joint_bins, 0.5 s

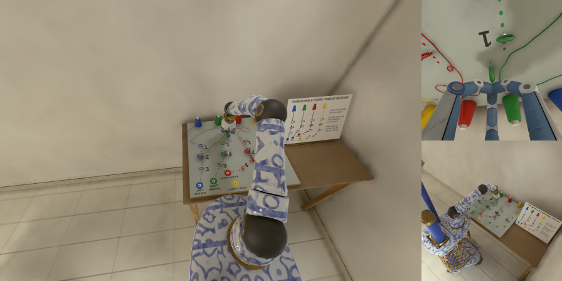R joints 20 62 27 76 -42 37 -26, 681 -44 837, 24 -4 -97, 64 76 13, 0, tips 0 -6 135, 6 4 135, -6 4 136. Torso joints 577. Base. Head -6 51. Camera 15 143 1595, 62 -7 -78, -11 -99 0

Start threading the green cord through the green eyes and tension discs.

127 134 129 117 129 132 124 1 128 128 128 128 128 128 128 128 128 128 128 128 128 128 128
